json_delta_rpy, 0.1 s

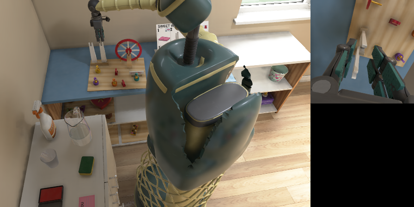R 958 1 256, -1 0 -100, -89 46 1, 34. Base. Camera -452 505 1230, 53 -38 -76, -56 -83 3

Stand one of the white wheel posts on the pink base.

{"arm": {"position": {"x": 0.0, "y": -0.5, "z": -2.0}}}
